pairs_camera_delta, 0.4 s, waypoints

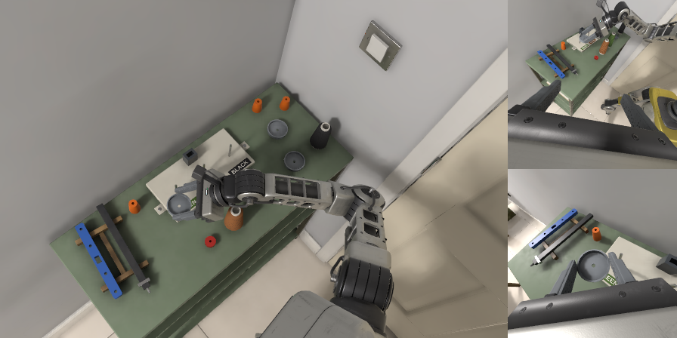R -178 84 1128, -81 23 53, 1 -91 41, 58. L -240 375 799, 23 -41 88, 94 33 -9, 110. Camera 1179, 10 -40 -91

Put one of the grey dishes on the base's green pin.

R: position x=-9 y=-53 z=+9 rotation rx=-1.0 ry=+4.6 rz=+11.0 grip=-8 | L: position x=+0 y=+0 z=+0 rotation rx=+0.0 ry=+0.0 rz=-0.1
